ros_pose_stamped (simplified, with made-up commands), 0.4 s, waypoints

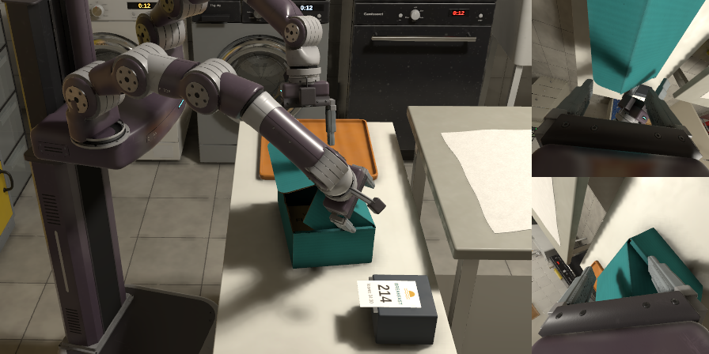R 644 -191 142, 21 63 -75, -24 -71 -66, 93. L 524 -163 267, 13 -32 -94, 93 36 1, 92. Base. Camera 777 -1438 986, -22 82 -53, 97 26 0
right_pose: {position: {x: 0.6440, y: -0.1911, z: 0.1421}, orientation: {x: -0.922, y: 0.154, z: -0.058, w: 0.351}}
right_gripper: {position: 0.0934}
left_pose: {position: {x: 0.5240, y: -0.1634, z: 0.2666}, orientation: {x: 0.556, y: 0.812, z: -0.098, w: 0.149}}
left_gripper: {position: 0.0921}
base: {forward: 0.0000, left: 0.0000, turn_left: 0.000}

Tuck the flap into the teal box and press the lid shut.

right_pose: {position: {x: 0.6434, y: -0.1903, z: 0.1383}, orientation: {x: -0.921, y: 0.154, z: -0.057, w: 0.354}}
right_gripper: {position: 0.0940}
left_pose: {position: {x: 0.5367, y: -0.1591, z: 0.2465}, orientation: {x: 0.555, y: 0.812, z: -0.096, w: 0.150}}
left_gripper: {position: 0.0919}
base: {forward: -0.0001, left: -0.0001, turn_left: 0.000}
